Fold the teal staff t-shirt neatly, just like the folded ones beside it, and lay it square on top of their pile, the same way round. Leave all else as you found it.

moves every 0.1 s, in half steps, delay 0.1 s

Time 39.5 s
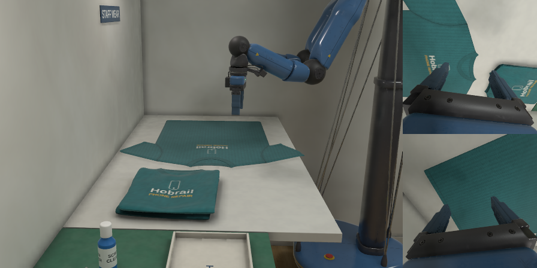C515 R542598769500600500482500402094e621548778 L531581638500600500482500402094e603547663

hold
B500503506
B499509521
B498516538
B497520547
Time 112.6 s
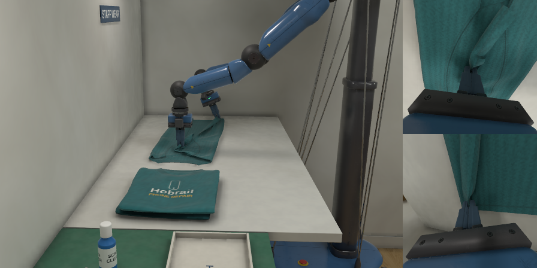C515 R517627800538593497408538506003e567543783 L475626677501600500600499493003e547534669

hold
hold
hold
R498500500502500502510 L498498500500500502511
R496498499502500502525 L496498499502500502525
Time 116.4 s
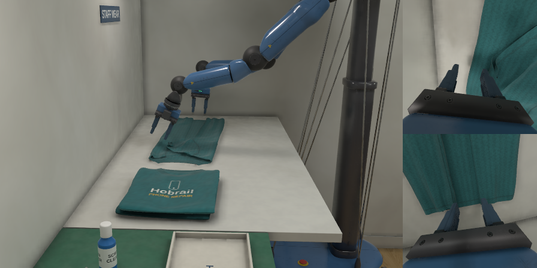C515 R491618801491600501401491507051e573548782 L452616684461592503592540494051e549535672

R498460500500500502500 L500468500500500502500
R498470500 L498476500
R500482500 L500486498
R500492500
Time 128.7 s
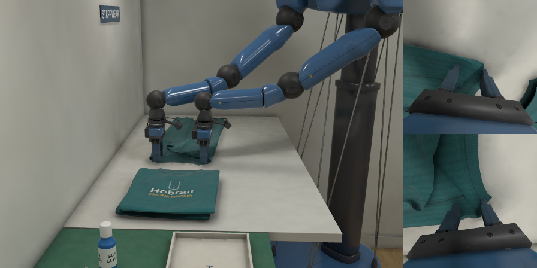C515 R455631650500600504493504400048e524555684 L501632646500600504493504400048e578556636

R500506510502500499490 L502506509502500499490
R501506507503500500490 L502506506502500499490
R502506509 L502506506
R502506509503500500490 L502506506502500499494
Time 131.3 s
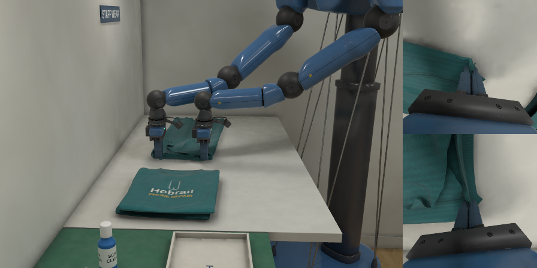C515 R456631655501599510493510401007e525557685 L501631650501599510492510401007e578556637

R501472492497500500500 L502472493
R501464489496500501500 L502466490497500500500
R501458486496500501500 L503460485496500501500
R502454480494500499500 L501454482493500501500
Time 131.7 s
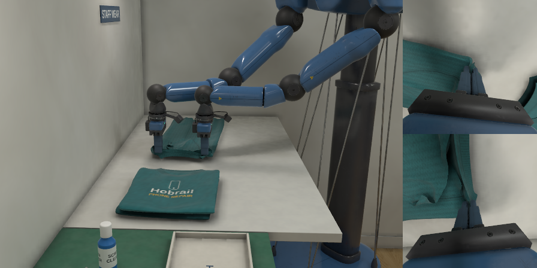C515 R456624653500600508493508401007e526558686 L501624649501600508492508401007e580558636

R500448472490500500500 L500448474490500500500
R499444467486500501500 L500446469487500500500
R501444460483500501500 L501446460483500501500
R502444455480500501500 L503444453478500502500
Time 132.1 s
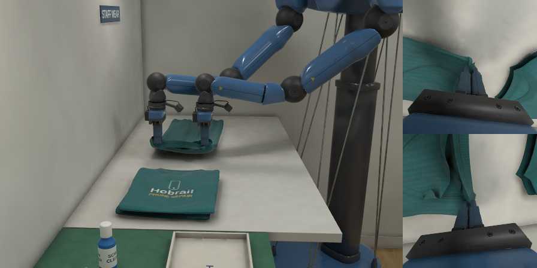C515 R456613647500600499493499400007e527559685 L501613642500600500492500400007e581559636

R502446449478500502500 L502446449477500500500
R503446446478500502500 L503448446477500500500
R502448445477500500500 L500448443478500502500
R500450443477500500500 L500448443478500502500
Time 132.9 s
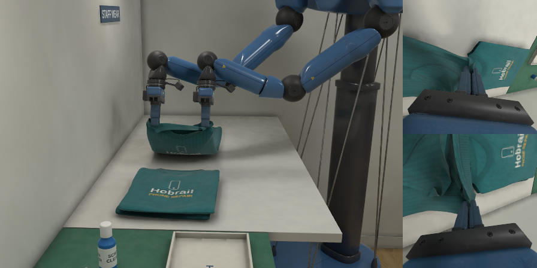C515 R456590623498595468494468406007e525555681 L501590618497594467492467406007e580558634

R499452442477500500500 L499452442477500500500
R501456440478500502500 L499454442477500500500
R499456439477500503500 L499456442478500502500
R499456439477500503500 L499456439478500502500
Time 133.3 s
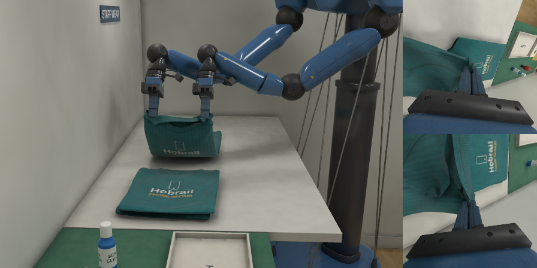C515 R456580610497588452494452412006e524551679 L501580605496588452493452413006e578557632

R499458442478500502500 L499458439477500500500
R499460442478500502500 L498460440478500502500
R499464442478500502500 L497464443478500502500
R499466442480500501500 L497466443480498501500
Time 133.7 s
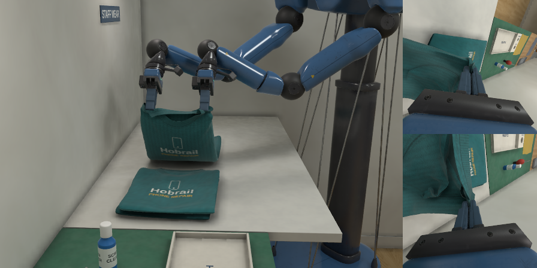C515 R456571596495579439495439421006e523547675 L501571592495579439494439421006e577555629

R498468447482500499500 L498470447483500501500
R498472453483500501500 L499472452483500501500
R500476459484500503500 L500478459486500501500
R501480466488500502500 L499480467488500502500
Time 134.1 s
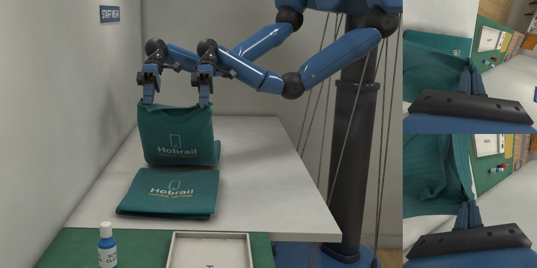C515 R455565585495570429495429430006e522543672 L500565580495570429494429430006e577555626

R499484473490500500500 L500484474490500500500
R499488480491500502500 L499488480490500500500
R500494487 L500494484
R499494493497500500500 L501496492497500500500
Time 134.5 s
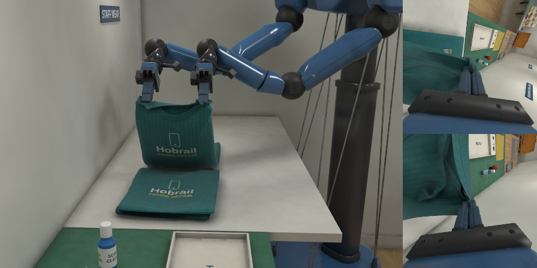C515 R455562579495565424496424435006e522540670 L500562575494565424495424435006e577554625

R500496497497500500500
L500498500498500501500
hold
hold
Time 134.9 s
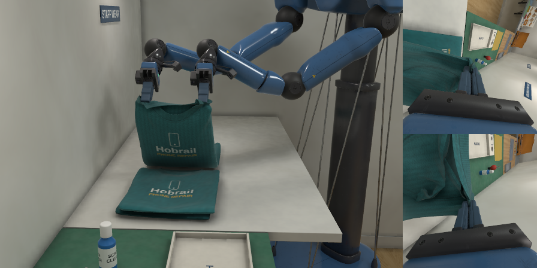C515 R455562579495564424496423436006e522540670 L500561574494564424495423436006e577554624

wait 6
B502502500
B505506500
L502500499 B508512500
B512516500
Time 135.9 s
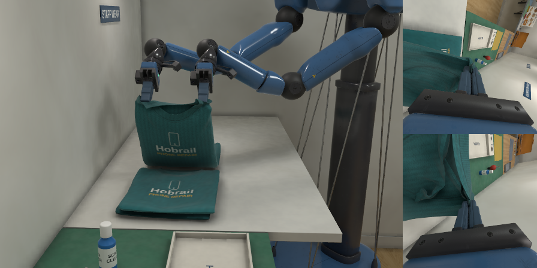C515 R455561578495564424496423436006e521540668 L500561573494564423495423436006e577554623

B515521501
B518525501
B521529501
B524531500
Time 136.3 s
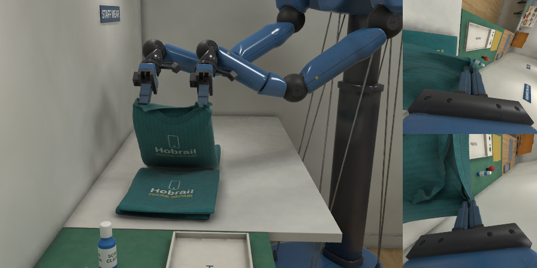C515 R455561566495564424496423436006e521540657 L500561562494564423495423436006e577555612

B526534500
B527536500
R500500497 B528538501
B529539501
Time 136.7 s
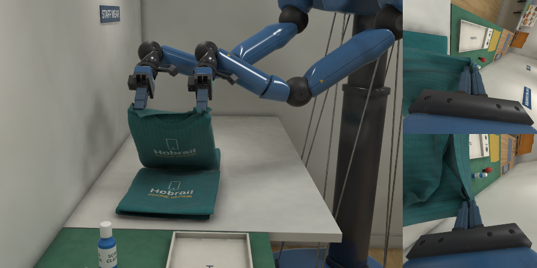C515 R455562548495564424496423436006e521540639 L499561543494564424495423436006e576555593

B530540501
B530540501
B530540501
B529539500
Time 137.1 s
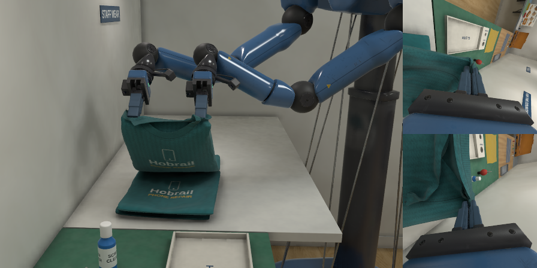C515 R454562525495564424496424436006e520540616 L499561521495564424496423436006e576555571

B527537500
B525534501
B524531501
B521528500
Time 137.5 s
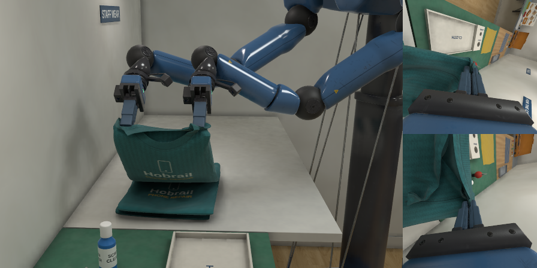C515 R454562504495565424496424436006e520540596 L498562499495564424496423436006e575555551

B518525500
B515521501
B513517501
B509512500
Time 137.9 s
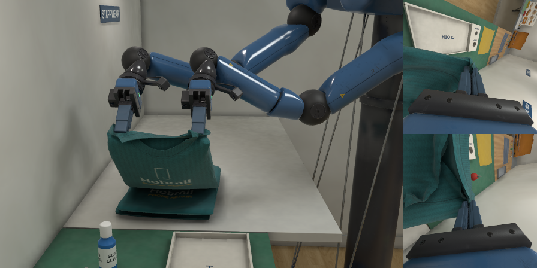C515 R454562489495565424497424436006e519540581 L498562485495564424496423436006e575555536

B505507500
hold
hold
hold
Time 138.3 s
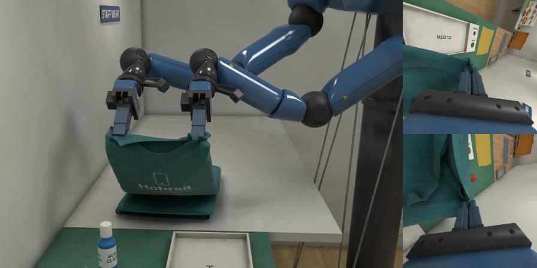C515 R454562484496565424497424435006e519540577 L498562480495564424496424436006e575555532

hold
hold
hold
hold
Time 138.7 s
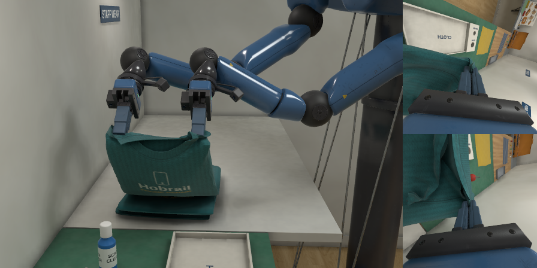C515 R454561486495564424497423436006e519540577 L498561482495564423496423436006e575555532

hold
hold
R497496500497500500500 L499498498497500500500
R495496494 L495496494
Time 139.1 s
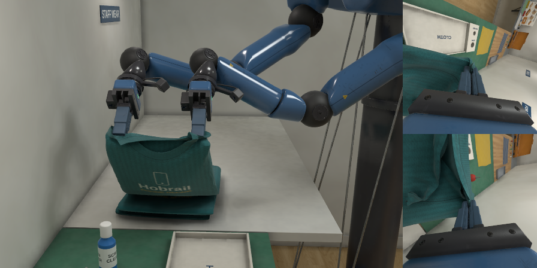C515 R454562485496564424497424436006e519540577 L498561481495564424496423436006e575555532

R491496489496500501500 L493496491496500501500
R489494486493502501500 L492494486493500501500
R487494487493502501500 L490494485493500501500
R486492486491500502500 L489492483493500501500
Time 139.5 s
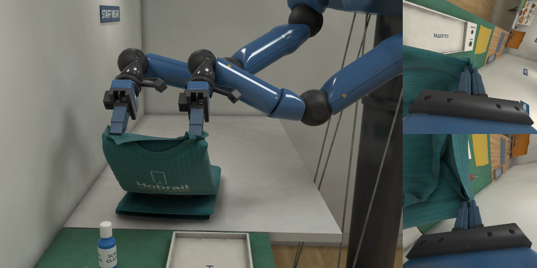C515 R452561483495562422496421438006e518537576 L497561479495561421496421439006e574554532

R485492484491500502500 L488492482491500502500
R485494484492502499500 L486494483491502502500
R485492484492502499500 L488494484493502501500
R487494487493502501500 L492494486493500501500
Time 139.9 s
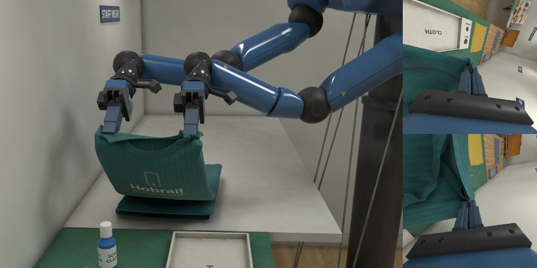C515 R449560480495557418496418443006e516531575 L494560475494557418496418443006e573552531

R491494492494502502500 L494494489494500499500
R496496495 L495496494497500500500
R498496497 L498498497497500500500
L500498497
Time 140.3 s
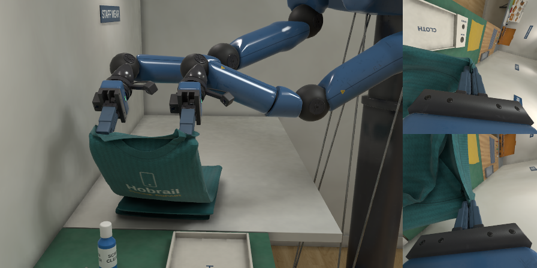C515 R447559477494554416496416447006e515526574 L492559473494554416496416446006e572550530

L502498499
R500500500
hold
hold
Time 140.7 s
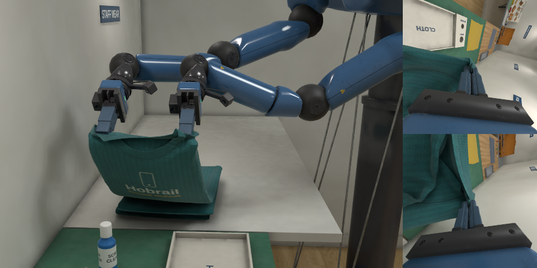C515 R446559477494554416496416447006e515525574 L492559472494553415496415447006e572550530

hold
hold
hold
L501498502
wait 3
R500504500 L503504500
R500516500e498514501 L503516500e500518500
R500528500e498530501 L500530500e500532500
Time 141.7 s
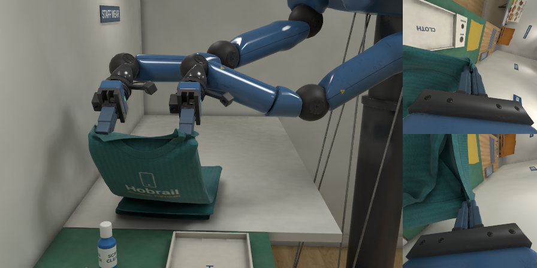C515 R446559477494554416496416447006e514525574 L492559473494553415496415447006e572550530

R500532500e500536500 L500532500e499536498
R500522500e500526500 L500522500e500524500
Re500510500 Le500510500
hold
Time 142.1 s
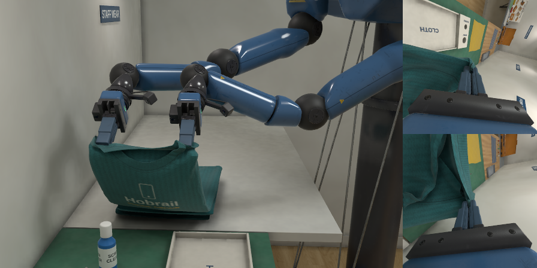C515 R446565477494554416496416447006e515531574 L492565473494553415496415447006e572556530

hold
hold
hold
hold
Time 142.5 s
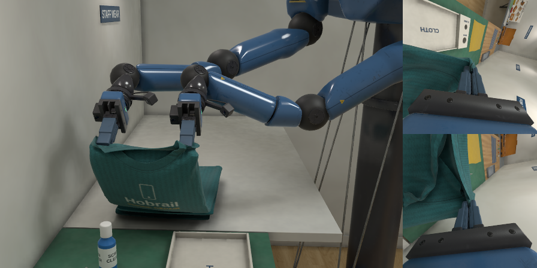C515 R447565477494554416496416447006e515531574 L492565473494553415496415447006e572556530

B498498500
B495493500
B489487500
R499494506497500500500 B484480500
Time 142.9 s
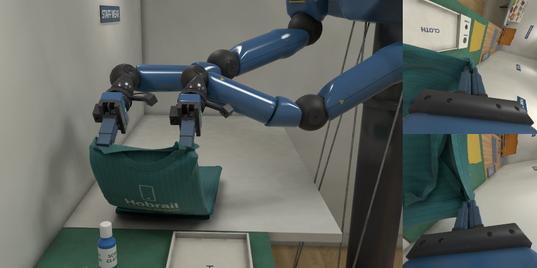C515 R446566478494554416496416446006e515531576 L492566473494553416496415447006e572557532

B479474500
B475469500
B471465500
B469462500
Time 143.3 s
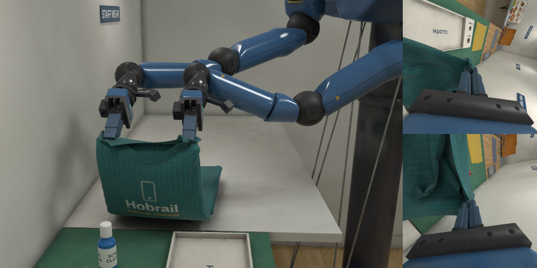C515 R447566492494553416496415447006e515531589 L493565488494553415496415447006e573556546

B467461500
R501498502 B467460500
B467460500
B468461500
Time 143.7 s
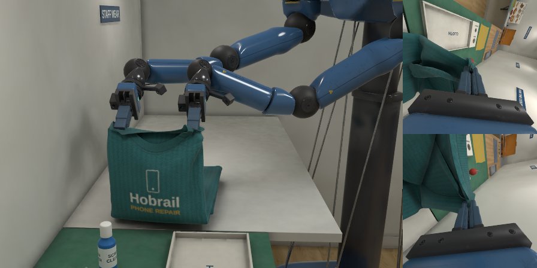C515 R449565515494553415496415447006e517531612 L495565510494553415496415447006e575556568

B470464500
B474467500
B478472500
B482478500
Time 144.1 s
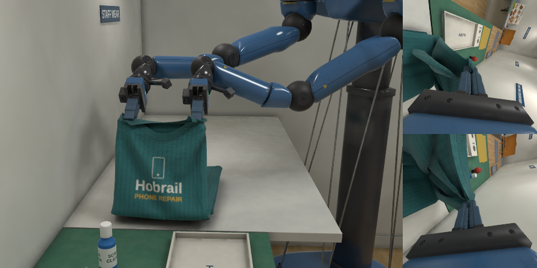C515 R450565536494553415496415447006e518531633 L496565532494553415496415447006e576556589

B486484500
B492490500
hold
hold
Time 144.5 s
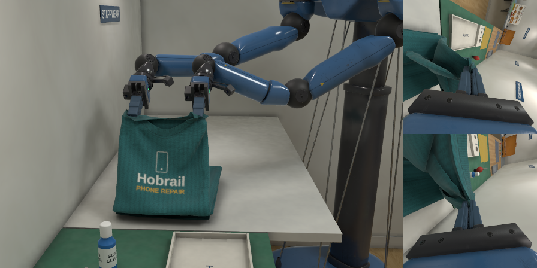C515 R451565546494553415496415447006e519531643 L497565542494553415496415447006e577556599

hold
hold
hold
hold
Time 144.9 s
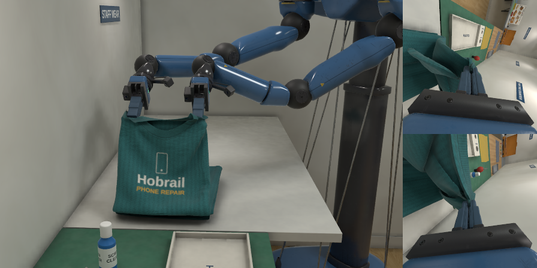C515 R451566545494553416496415447006e519531642 L496566541494553416496415447006e577556599

hold
hold
hold
hold
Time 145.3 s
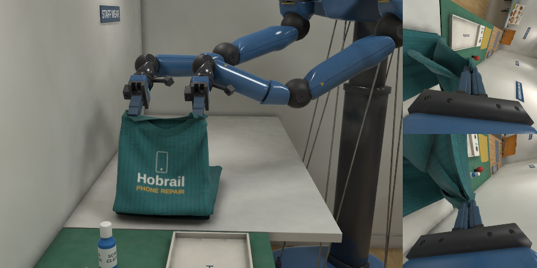C515 R451565546494553415496415447006e519531643 L497565542494553415496415447006e577556599

hold
hold
hold
hold
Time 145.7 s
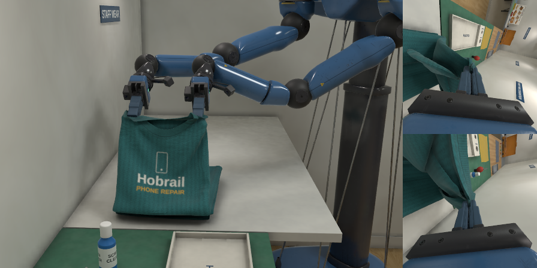C515 R451565546494553415496415447006e519531643 L497565541494553415496415447006e577556599

hold
R501502502 L501502502
R502504503 L501506504
R502510506 L502510506
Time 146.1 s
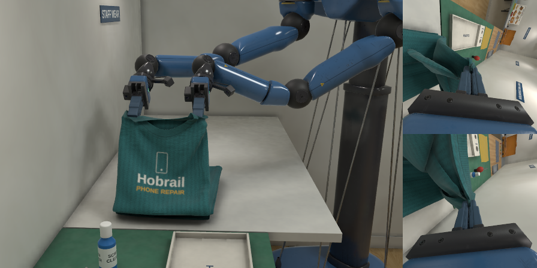C515 R451566546494553415496415447006e519531643 L497566541494553415496415447006e577557599

R501514507 L502516509
R500520510503500500500 L502522512503500500500
R501528514 L502526516
R504534518 L505530519
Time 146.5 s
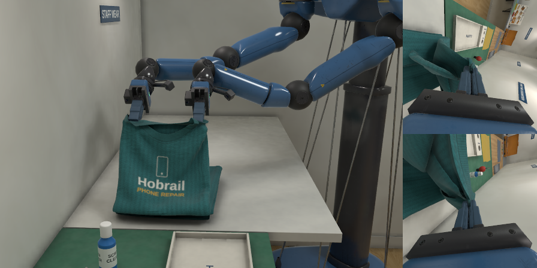C515 R451570548494554416496416446006e519534644 L497570544494554416496416446006e578558600

R505536522503500500500 L505536522503500500500
R506536526 L504538525
R506536526503500500500 L505538529503498500500
R507536528503500500500 L505536532504498499500
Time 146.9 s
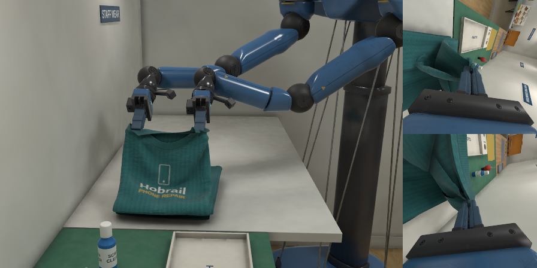C515 R452578553494556417496417445006e521542647 L498578549494555417496417445006e579561602

R506534531504500499500 L506536533504500499500
R505536535504500499500 L506534536504500499500
R505532535504500499500 L506532536504500499500
R506532536504500499500 L504530537504500499500
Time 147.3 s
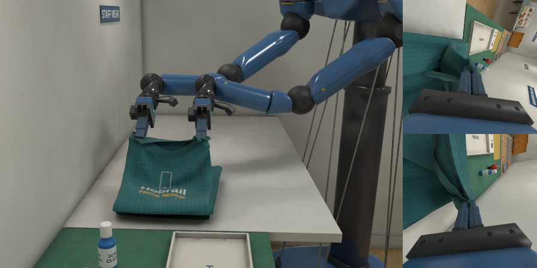C515 R453586560494558419496419442006e523550651 L499586556495558419496419442006e581563605

R506530536503500500500 L505532539506500501500
R506532536504500499500 L505530539506500501500
R506530536504500499500 L505530539504500499500
R504530537504500499500 L505528539504500499500
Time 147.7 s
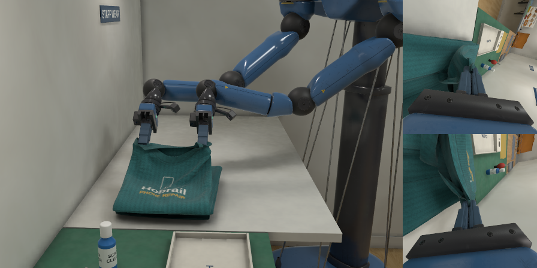C515 R454593568494561421495421439006e526558655 L500593565495561421496421439006e582565608

R504530537506500501500 L505528539504500499500
R504530537 L505530539506500501500
R506530536504500499500 L505530539
R505528535504500499500 L504530537504500499500
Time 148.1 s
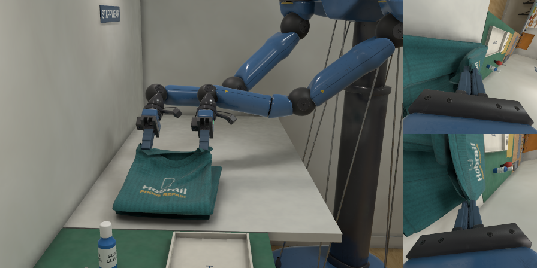C515 R455600576494563423495423437006e528564660 L501600573494564423496423436006e583566612

R502526534504500499500 L503528536504500499500
R502526532504500499500 L502524532504500499500
R503522526 L503522526
R502516519503500500500 L502516522503500500500
